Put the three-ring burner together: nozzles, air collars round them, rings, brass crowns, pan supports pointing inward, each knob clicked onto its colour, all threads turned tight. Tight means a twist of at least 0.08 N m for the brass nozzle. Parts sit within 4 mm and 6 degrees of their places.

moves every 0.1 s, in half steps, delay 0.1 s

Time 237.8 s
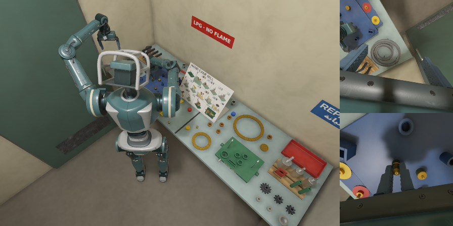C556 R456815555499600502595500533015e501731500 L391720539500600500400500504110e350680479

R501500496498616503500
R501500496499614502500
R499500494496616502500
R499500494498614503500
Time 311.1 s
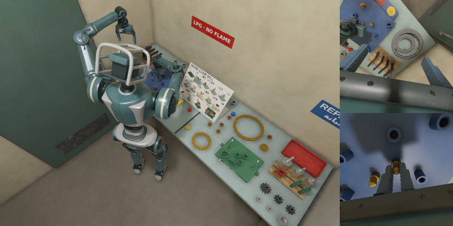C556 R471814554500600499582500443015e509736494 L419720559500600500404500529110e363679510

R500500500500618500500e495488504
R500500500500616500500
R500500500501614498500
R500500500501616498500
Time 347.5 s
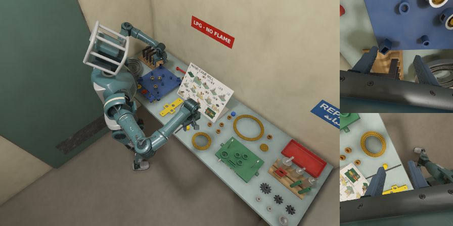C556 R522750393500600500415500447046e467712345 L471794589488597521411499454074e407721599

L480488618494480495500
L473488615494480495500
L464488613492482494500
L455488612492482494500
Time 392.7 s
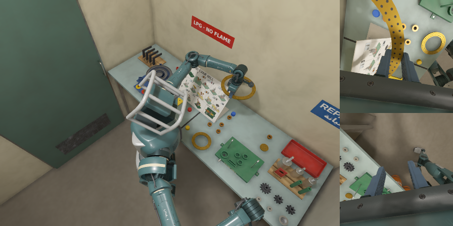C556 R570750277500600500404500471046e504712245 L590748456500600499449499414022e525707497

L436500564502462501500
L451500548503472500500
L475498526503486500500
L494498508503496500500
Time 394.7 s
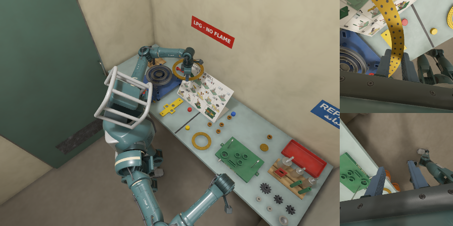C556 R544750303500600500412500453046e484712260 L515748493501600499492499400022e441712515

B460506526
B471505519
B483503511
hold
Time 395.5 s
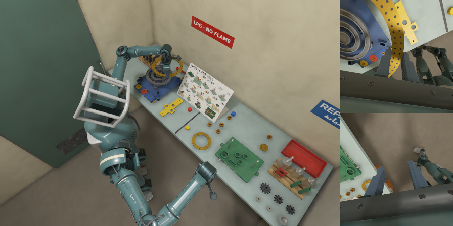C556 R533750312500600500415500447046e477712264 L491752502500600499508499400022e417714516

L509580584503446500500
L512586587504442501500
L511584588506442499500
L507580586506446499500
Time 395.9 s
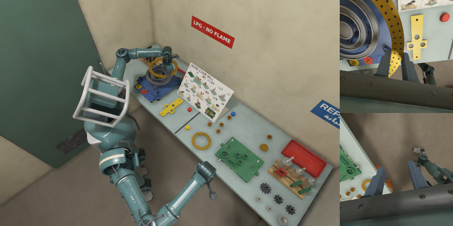C556 R532750312500600500415500447046e477712264 L493770520501600499548499412022e417719517

L508578582504448501500
L509564567504456501500
L505546549503468502500e531502496
L502522527503482502500
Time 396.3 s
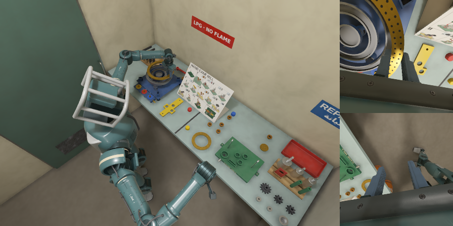C556 R532750312500600500415500447046e477712264 L495786536502600500576498435022e423721516

L501502508
hold
hold
L500498500502500504500
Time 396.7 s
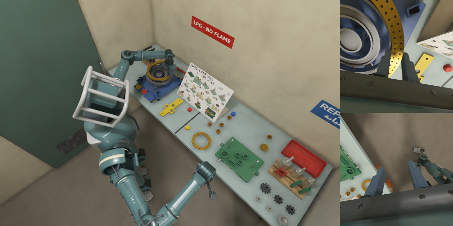C556 R532750312500600500415500447046e477712264 L495788539502600500579499439022e423721516

L498502499
L495506496502500507500
L492506497
L494506498501500506500
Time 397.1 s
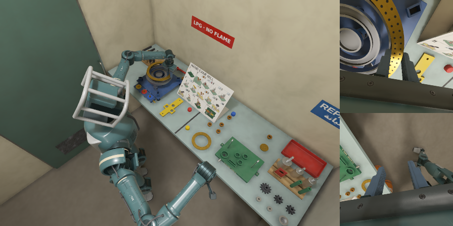C556 R532750312500600500415500447046e477712264 L495790538499600501579501439022e424721516

L493508500501500506500
L496508499504500505500
L496506499504500505500
L495506496504500505500
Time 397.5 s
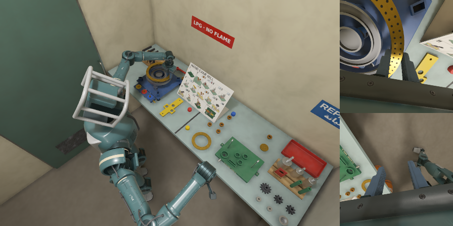C556 R532750312500600500415500447046e477712264 L494792538497600501579503439022e425722516

L497506498
L496508499502500504500
L496508499
L498508499
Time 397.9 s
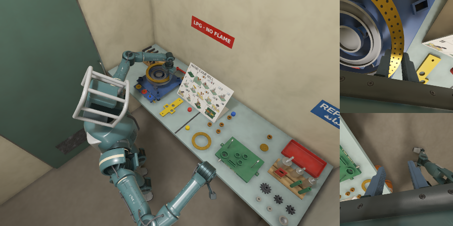C556 R532750312500600500415500447046e477712264 L493794538496600501579504439022e425723516

L498506499
L498506499
L497508500
L500510500
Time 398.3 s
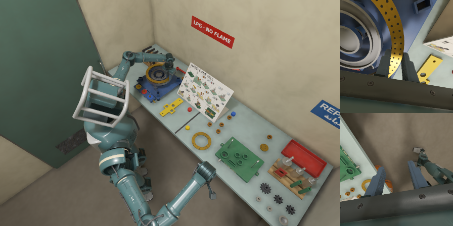C556 R532750312500600500415500447046e477712264 L492796537496600501579504439022e425723516

hold
L500500500502500504500
hold
hold
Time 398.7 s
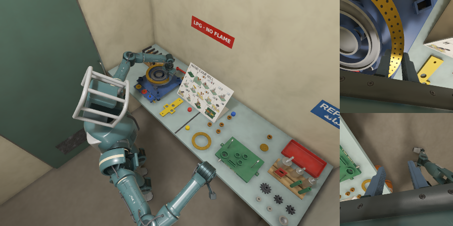C556 R532750312500600500415500447046e477712264 L493797537495600501579504439022e425723516

L499504502500500500510
L499502502500500500508
hold
L500500500
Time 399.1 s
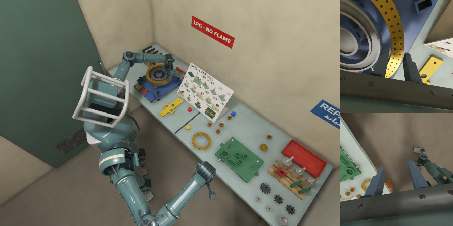C556 R532750312500600500415500447046e477712264 L493798538496600501579504439030e425724516

L501482496
L504446488
L516440462
L531470423
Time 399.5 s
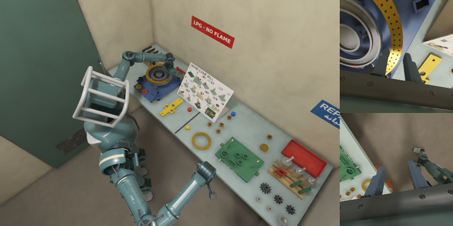C556 R532750312500600500415500447046e477712264 L493790535496600502579504439030e424721516

L543502397498500499500
L546520390e540494490
L545528388498502499500e548494486
L545528388e556500482
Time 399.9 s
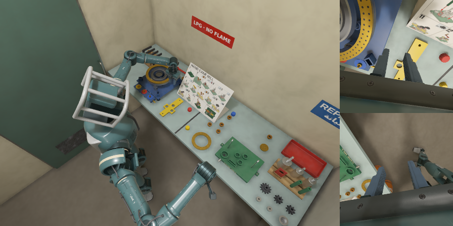C556 R532750312500600500415500447046e477712264 L502791513496600501579504439030e433720514

L545528388498500499500e560500478
L546528387
L546528387498500499500
L546528387
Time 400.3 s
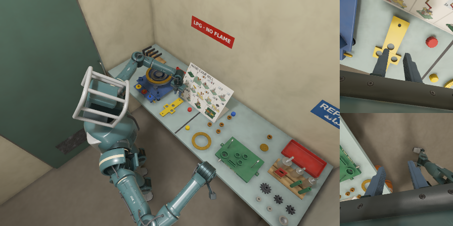C556 R532750312500600500415500447046e477712264 L512798488496600501579504439030e447721507

L546530387498500499500
L545528388497500498500
L544528390
L545528388e571514431
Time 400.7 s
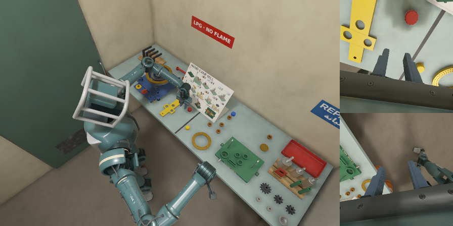C556 R532750312500600500415500447046e477712264 L522804462497600500579502439030e464725495

L546528390500502497500
L545528388
L542528392
L542526399498500499500
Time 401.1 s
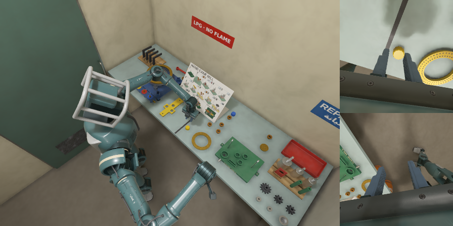C556 R532750312500600500415500447046e477712264 L532810438498600500578502438030e478730477

L535522411
L530518425
L519512452500500497500
L509506479
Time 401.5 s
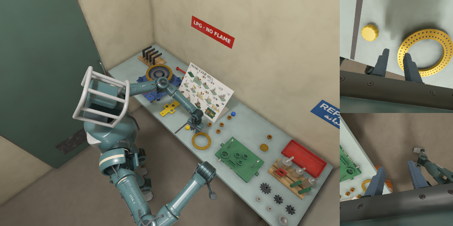C556 R532750312500600500415500447046e477712264 L539815419498600499578501438030e484735461

hold
hold
hold
hold
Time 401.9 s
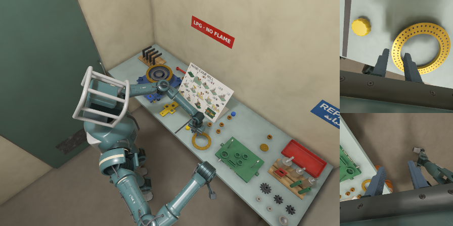C556 R532750312500600500415500447046e477712264 L540815418499600499578500438030e484735461

L500526500500500500503
L500552497
L498554496
L500538497501500498500
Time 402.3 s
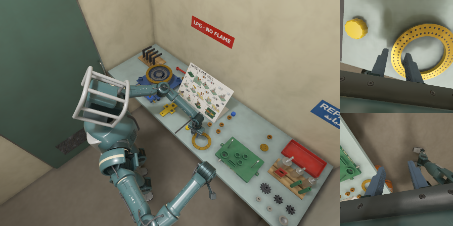C556 R532750312500600500415500447046e477712264 L540824417499600499579501438033e483741458

L500520500
L500506500
hold
hold
L500500500500500500467
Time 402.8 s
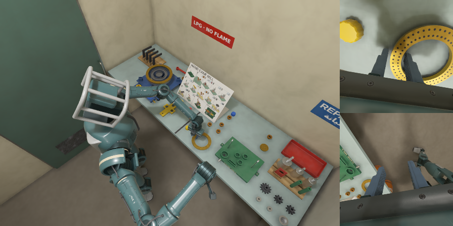C556 R532750312500600500415500447046e477712264 L540826417499600500579500438033e483742457

hold
hold
hold
L500494500
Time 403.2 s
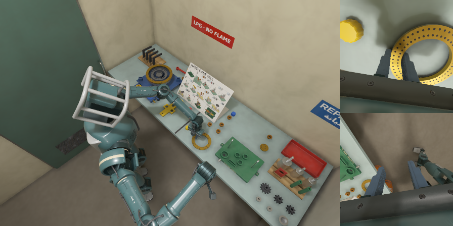C556 R532750312500600500415500447046e477712264 L540826417499600500578500438022e483742457

L499470502
L498440509500504500500
L487426540498514499500
L471430574498524499500
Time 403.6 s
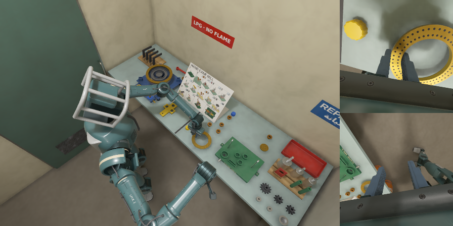C556 R532750312500600500415500447046e477712264 L539818419499600500577501436022e483735464

L462448599500532500500
L458464608500536500500
L457472613500538500500e445468592
L456474614500538500500
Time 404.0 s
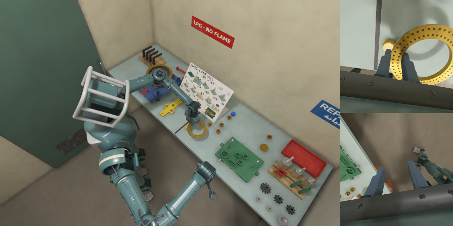C556 R532750312500600500415500447046e477713264 L531808441500600500558500419022e472727485

L456472614500538500500
L456472614500538500500
L455474612500538500500
L456474610500538500500
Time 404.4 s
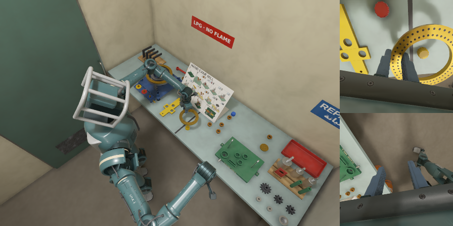C556 R532750312500600500415500447046e477713264 L521802466500600500532500405022e456723502

L457472613500538500500
L456472614502536501500e427488540
L456474610502536501500e430488532
L456472610500538500500e434494528
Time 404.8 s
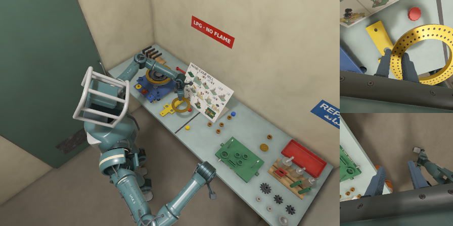C556 R532750312500600500415500447046e477712264 L511796491500600501503501400022e439721511

L456474610499538502500
L457472613500538500500
L454472613500538500500
L454472610500538500500
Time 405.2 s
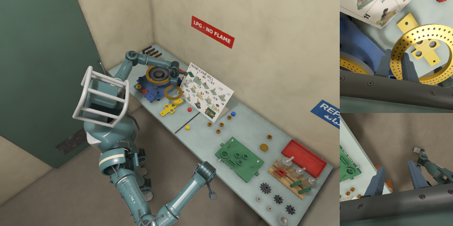C556 R532750312500600500415500447046e477712264 L502790516500600500474500404022e426721515

L456472610500538500500
L457472613500538503500
L455474612500538503500
L456478607500538500500
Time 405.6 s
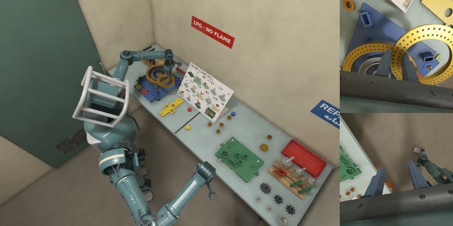C556 R532750312500600500415500447046e477712264 L492784542500600500447500415022e421722516

L459496600500536500500
L466518587500530503500
L480540555500520503500
Re500502500 L492550524e524512495
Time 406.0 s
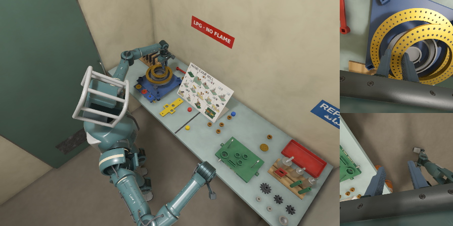C556 R532750312500600500415500447046e477712264 L484786562500600500428500431022e425724516

L498534506
hold
hold
L500498497
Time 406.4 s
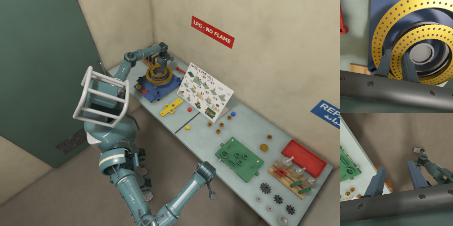C556 R532750312500600500415500447046e477712264 L483792564500600500427500432022e427725515

hold
hold
L500504500499502502500
L501508498
L502510497497500500500
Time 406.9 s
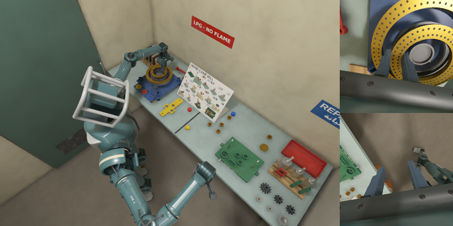C556 R532750312500600500415500447046e477712264 L483793564500600500426500433022e427725515

L501508498
L500508500
L500510497
L500510497
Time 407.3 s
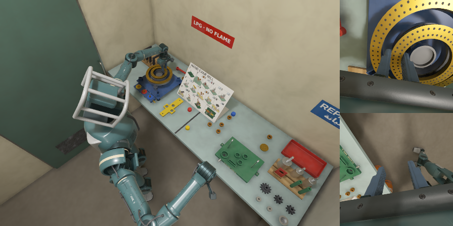C556 R532750312500600500415500447046e477712264 L484795564500600499426499433022e428726515

L500508500
L500508500
L500510497
hold
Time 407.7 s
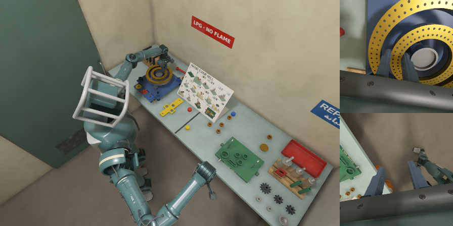C556 R532750312500600500415500447046e477712264 L484798564500600499426500433022e429727515

hold
L500504500500500500510
L500504500500500500508
hold
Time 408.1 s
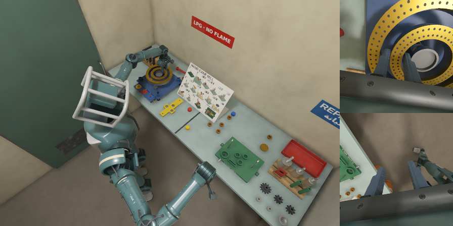C556 R532750312500600500415500447046e477712264 L484798564500600499426500433030e429728515

hold
L500488497
L503452490
L505432471500504500500
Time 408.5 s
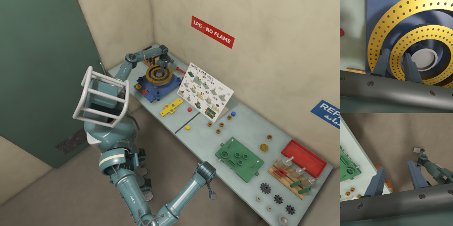C556 R532750312500600500415500447046e477712264 L484794563500600499426500433030e427726515

L511452436500512500500
L517480405500518500500
L520498385500520500500
L522508376500522500500
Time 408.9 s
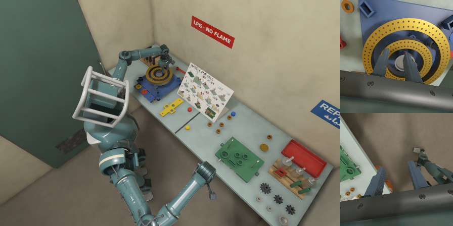C556 R532750312500600500415500447046e477712264 L487787543500600500418500442030e417723517

L523512371498522499500e490496500
L524512370498522499500
L523512371498524499500
L521516370497524500500
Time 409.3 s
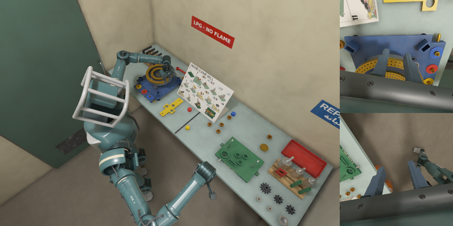C556 R532750312500600500415500447046e477712264 L491790515501600500409501457030e417723517

L520520377497522500500
L519528389500520500500e546494492
L514542422500514500500
L507552460
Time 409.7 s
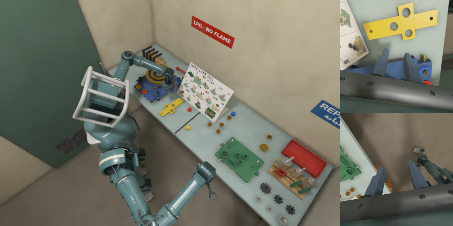C556 R532750312500600500415500447046e477713264 L495796492500600501404501471030e426722516

L501538486498502499500
L500514497
hold
L500498500
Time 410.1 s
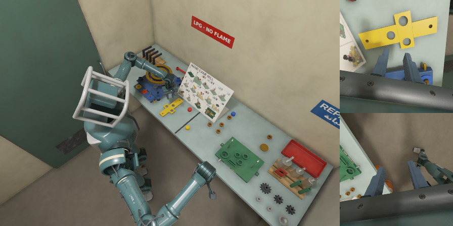C556 R532750312500600500415500447046e477712264 L495801490501600500404501472030e427724515

hold
hold
L500500500 B502500498
B507499491
B516497480
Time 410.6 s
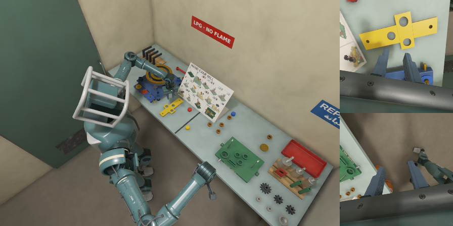C556 R532750311500600500415500448046e477712264 L497801489501600500404501473030e430724515

B526495468
B535494457
B541492448
B548491440
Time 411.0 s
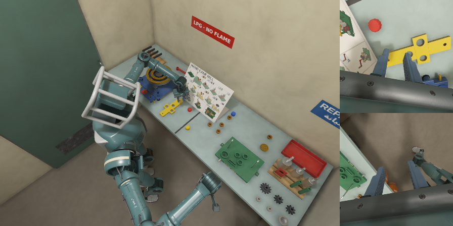C556 R537750296500600500409500459046e476712256 L525801478501600500401501485030e461724512

B553489434
B557488429
B559487425
B560487423
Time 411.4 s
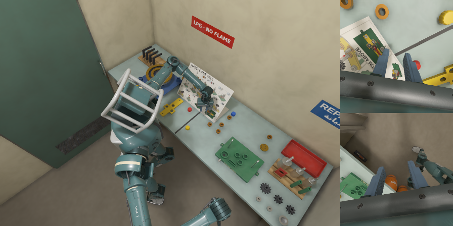C556 R542750270500600500402500480046e473712244 L569801450501600500400501507030e514724497

B560487425
B559487426
B556488430
B551489435
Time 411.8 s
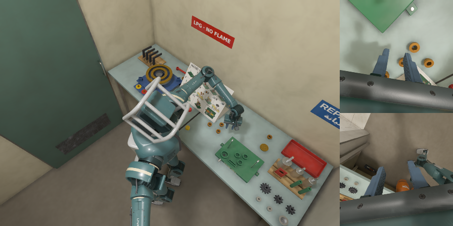C556 R540750242500600500400500503046e467712232 L607801411500600500404500529030e565724469

L497498500500500500500 B547490441
B540492450
B533494458
B524496468
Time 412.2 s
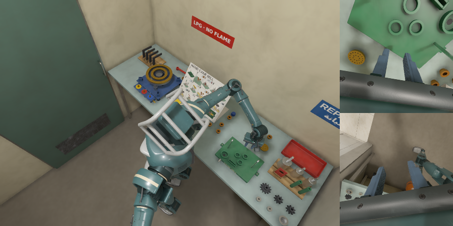C556 R534750222500600500402500519046e461712225 L628801378500600500411500545030e596724443

B515497480
B507499491
hold
hold
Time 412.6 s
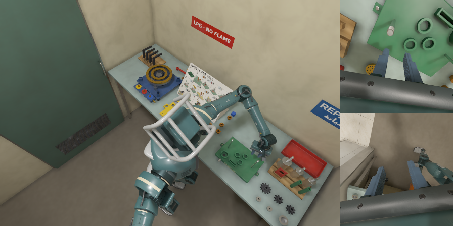C556 R532750218500600500403500523046e459712224 L632801370500600500412500548030e602724436

hold
hold
hold
hold
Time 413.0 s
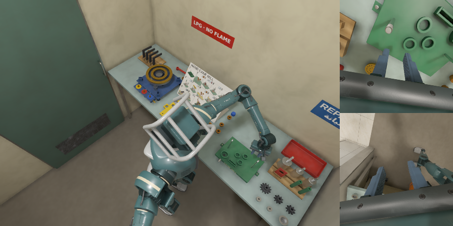C556 R532750219500600500403500522046e459712224 L632801370500600500412500548030e602724436

hold
L527512518500500500540
L555526537500500500540
L575536550500500500540
L583540556500502500532
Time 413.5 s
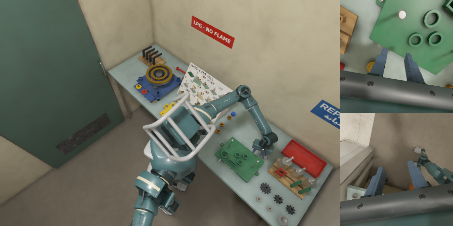C556 R532750219500600500403500522046e459712224 L640805375500600500412500548044e602725436

L582538555
L575534550
L561528542
L549522532
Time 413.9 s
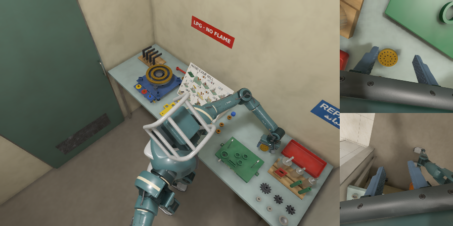C556 R532750219500600500403500522046e459712224 L658813387500600499413500549072e605729432

L527512518
hold
hold
hold
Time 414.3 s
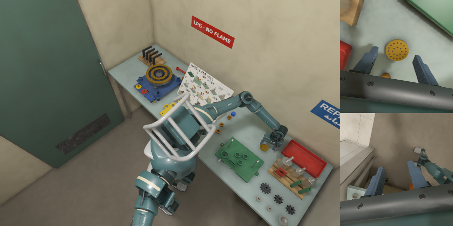C556 R532750219500600500403500522046e459712224 L662815390500600499413501549072e605731430

L501528508
L503552515
L502554511502502501500
L499540504
